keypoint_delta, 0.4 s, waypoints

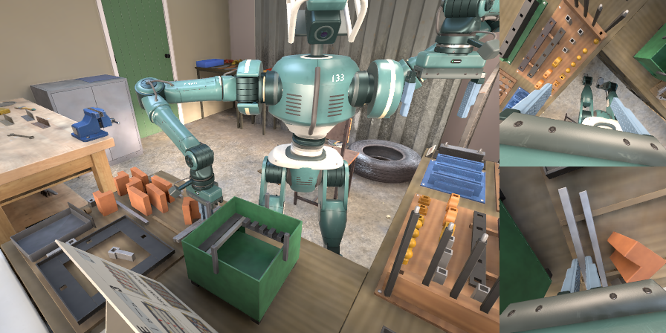R -140 524 641, 0 100 0, -76 0 65, 11. L 406 179 579, 0 100 0, -99 0 14, 110. Base. Camera 574, -1 48 88, 100 2 0

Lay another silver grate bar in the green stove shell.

R504344493492500507508500493 L500500500 B500500500
